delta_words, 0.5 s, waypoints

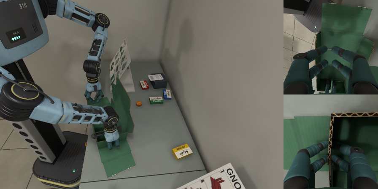R -102 709 401, 0 100 -2, -42 2 91, 0, tips 19 -9 128, 19 6 128, -19 7 128, -19 -7 128. L -239 624 638, -2 99 -13, 85 9 51, 8, tips 19 10 126, 19 -15 129, -19 -14 127, -19 11 127. Base. Camera 1524, 5 66 75, 100 -8 0

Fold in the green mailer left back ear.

R left 2 down 8 away 1 tipaway 0t500502499i500495498m500494498r500506498 L right 69 down 24 away 81 tipaway 20 ccw 12 tipright 17 open 17t500511505i500495502m500494503r500509504
